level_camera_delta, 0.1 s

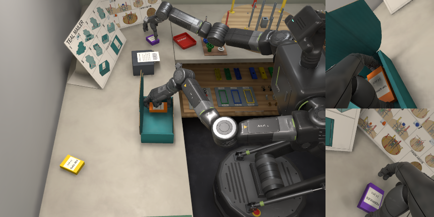R -43 1102 1538, 1 100 0, -59 1 81, 87, tips 15 -4 124, 24 97 125, 6 98 126, -10 40 66, -21 39 59. L 6 1113 1001, 0 100 0, 100 0 0, 78, tips 16 -1 124, 24 -95 126, 6 -94 126, -10 -42 56, -22 -42 51. Base. Camera 1922, 2 75 66, 100 -2 0

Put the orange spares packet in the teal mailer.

R500500500500500500501t500500500i500500500m500499500r500500499l500500500 L500526500500500500485t500490501i500506501m500506500r500500500l500500500 B500500500
